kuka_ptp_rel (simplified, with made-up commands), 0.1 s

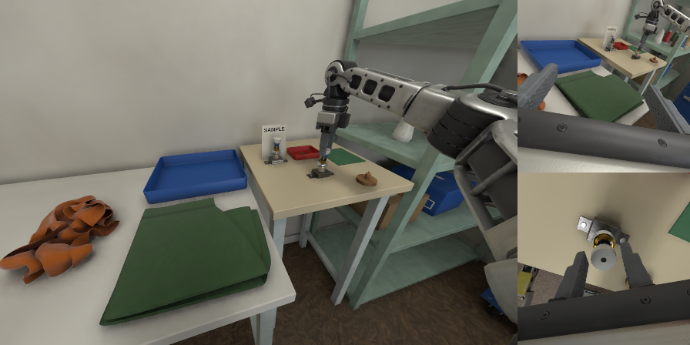R joints 112 48 -100 55 -81 104 -24, 528 -417 94, 0 0 -100, 51 -86 0, 42. L joints -16 43 65 143 -58 67 -17, 290 257 183, 64 -76 -7, -76 -65 2, 110. Torso joints 240. Base. Camera 125 -33 299, 81 -32 -49, -36 -93 0

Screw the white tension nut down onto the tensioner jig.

R: PTP_REL {A1 0.71, A2 -0.10, A3 -1.38, A4 0.01, A5 0.85, A6 -0.43, A7 -12.82}
